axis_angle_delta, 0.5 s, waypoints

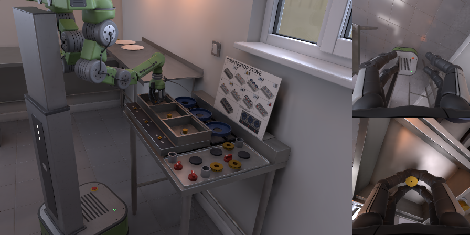R 470 -120 69, 0 0 -100, 26 -97 0, 0, tips 19 -6 146, 18 6 146, -18 7 146, -18 -5 146. L 91 454 121, 0 0 -100, 100 6 0, 60, tips 18 38 147, 18 -38 146, -18 -38 146, -18 38 146. Base. Camera -552 -1326 728, 63 64 -43, 73 -69 5

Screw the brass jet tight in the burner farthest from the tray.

right position: -0.1 0.0 0.0; rotation: 0.00 0.00 -1.00 66.3; thumb: -0.1 0.7 -0.3; index: 0.0 -1.1 -0.5; middle: 0.0 -1.3 -0.6; ring: 0.0 1.3 -0.6
left position: 0.0 0.0 0.0; gripper: 6.0; thumb: 0.0 0.0 0.0; index: 0.0 -0.1 0.1; middle: 0.0 -0.1 0.1; ring: 0.0 0.1 0.1
base: 0.0 0.0 0.0
